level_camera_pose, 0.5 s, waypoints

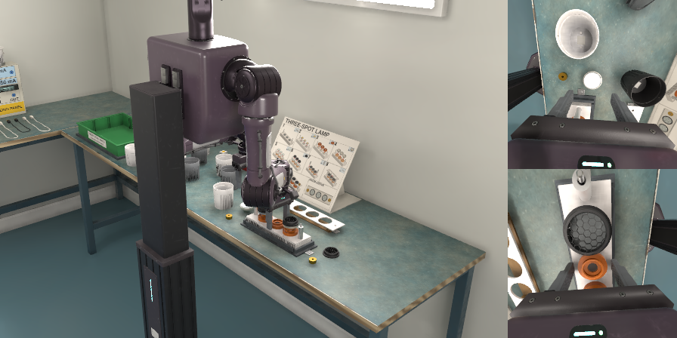R 87 964 1748, 0 100 0, -76 0 -65, 69. L -24 887 1930, 0 100 -1, 76 0 65, 71. Base. Camera 1018, 0 40 92, 100 0 0
R522741687500600500424500435069 L494722733500600499576500565071 B500500500

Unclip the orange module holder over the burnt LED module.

R522741687500600500424500435044
